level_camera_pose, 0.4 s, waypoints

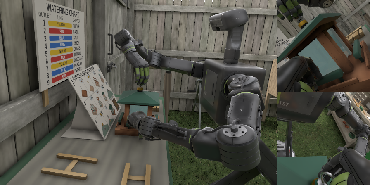R 19 213 979, 3 100 2, 72 -1 -69, 17, tips 15 30 124, 21 62 125, 4 62 125, -12 56 122, -28 61 109. L 13 404 872, -15 82 55, 23 57 -79, 26, tips 16 -19 107, 16 -77 108, 6 -43 74, -10 -40 66, -21 -39 60. Base. Camera 1271, 1 26 97, 100 -4 0
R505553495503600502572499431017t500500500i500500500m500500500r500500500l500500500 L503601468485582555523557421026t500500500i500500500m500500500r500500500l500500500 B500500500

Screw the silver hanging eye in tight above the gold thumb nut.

R505553494503600502575499434002t502511497i500491497m500499500r500501500 L503604468485583554523556420011i501512500r500501500
